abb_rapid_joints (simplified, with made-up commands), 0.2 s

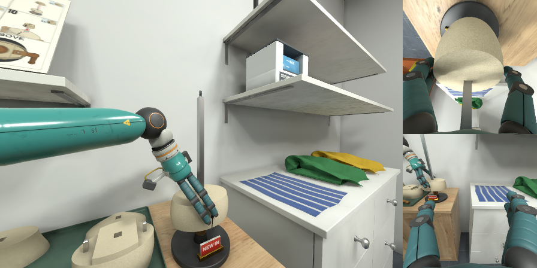R joints -54 44 26 128 -5 23 142, 268 -430 984, 96 26 -4, 26 -96 8, 126, tips 0 -75 146, 12 74 147, -12 74 147. L joints 77 23 -55 70 -103 69 72, 551 -82 924, 14 -47 -87, 96 28 0, 124, tips 0 71 146, 12 -70 147, -12 -70 147. Torso joints 487. Base. Head -12 2. Camera 197 -20 1114, 98 -21 -3, -21 -98 0
T_ROB_R: MoveAbsJ [-53.5,44.0,26.2,128.3,-5.1,22.6,142.3], v10, fine, tool0;
T_ROB_R: g_MoveTo 126.1;
T_ROB_R: Set_thumb [0.0,-75.4,145.7];
T_ROB_R: Set_index [11.5,74.3,146.6];
T_ROB_R: Set_middle [-11.5,74.4,146.6];
T_ROB_L: MoveAbsJ [76.8,22.6,-55.5,69.9,-103.1,69.1,71.9], v10, fine, tool0;
T_ROB_L: g_MoveTo 124.1;
T_ROB_L: Set_thumb [0.0,71.4,145.8];
T_ROB_L: Set_index [11.5,-70.2,146.7];
T_ROB_L: Set_middle [-11.5,-69.5,146.6];
Set_torso [486.8];
Set_base [0.0,0.0,0.0];
Set_head [-12.4,1.8];

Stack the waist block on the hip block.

T_ROB_R: Set_thumb [0.0,-74.6,145.8];
T_ROB_R: Set_index [11.5,74.1,146.7];
T_ROB_R: Set_middle [-11.5,74.3,146.6];
T_ROB_L: MoveAbsJ [76.6,25.4,-54.8,73.8,-102.5,70.4,73.3], v100, fine, tool0;
T_ROB_L: g_MoveTo 123.9;
T_ROB_L: Set_thumb [0.0,71.2,145.9];
T_ROB_L: Set_index [11.5,-70.3,147.3];
T_ROB_L: Set_middle [-11.5,-70.0,146.9];
